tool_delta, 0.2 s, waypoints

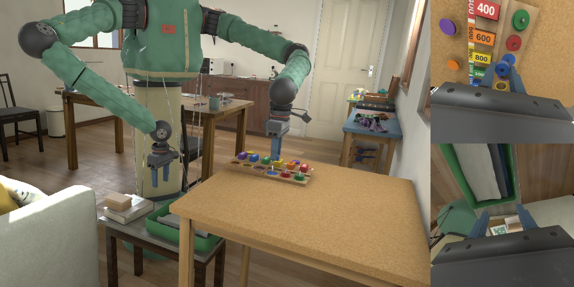R -195 511 1174, 0 100 0, -46 0 -89, 60. L 217 319 997, 0 100 0, -46 0 -89, 29. Base. Camera 1151, 1 28 96, 100 -5 0

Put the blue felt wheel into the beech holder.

R500500500 L500514504500500500495 B500500500
